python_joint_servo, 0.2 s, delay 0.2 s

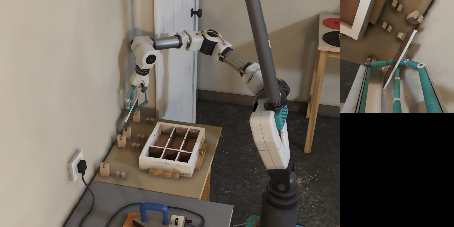R joints 128 27 -95 79 -84 87 -132, 710 -37 917, 27 3 -96, 96 9 28, 0, tips 0 -11 198, 3 2 199, -4 2 198. Torso joints 147. Camera -115 1712 2112, 29 -79 -53, -94 -34 0
arm.servo_j([2.227, 0.465, -1.656, 1.387, -1.473, 1.515, -2.312])
arm.gripper.move(0.000)
arm.move_thumb(0.000, -0.011, 0.198)
arm.move_index(0.003, 0.002, 0.199)
arm.move_middle(-0.004, 0.002, 0.198)
torso.move(0.147)

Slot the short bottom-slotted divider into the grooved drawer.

arm.servo_j([2.304, 0.414, -1.644, 1.403, -1.394, 1.630, -1.966])
arm.gripper.move(0.072)
arm.move_thumb(0.000, 0.027, 0.179)
arm.move_index(-0.045, -0.026, 0.163)
arm.move_middle(0.042, -0.025, 0.165)
torso.move(0.148)
